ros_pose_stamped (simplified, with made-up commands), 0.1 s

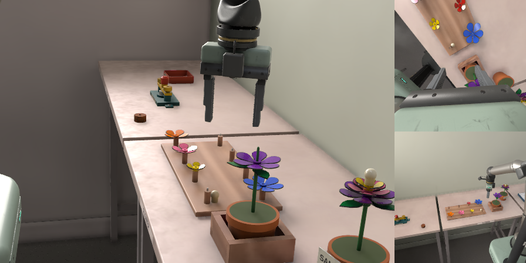R 499 88 1045, 0 0 -100, 90 -43 0, 71. Camera 224 -749 1312, 23 92 -32, 97 -23 4
pose: {position: {x: 0.4995, y: 0.0884, z: 1.0451}, orientation: {x: 0.844, y: 0.536, z: -0.001, w: 0.001}}
gripper: {position: 0.0706}

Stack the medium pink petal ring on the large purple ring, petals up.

pose: {position: {x: 0.4951, y: 0.1407, z: 1.0341}, orientation: {x: 0.842, y: 0.540, z: -0.001, w: 0.001}}
gripper: {position: 0.0676}
